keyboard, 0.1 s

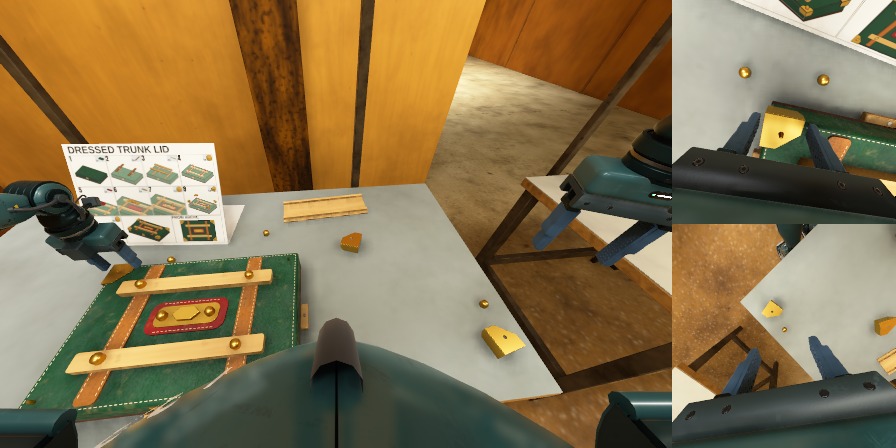R 334 245 198, 0 100 -2, -93 1 36, 67. L -535 462 321, 0 100 1, 99 0 10, 64. Base. Head 0 45. Camera 549, 0 71 71, 100 0 0

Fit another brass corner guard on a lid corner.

R> d2 f3 s5 e5 z3 L> d4 r16 s3 e4
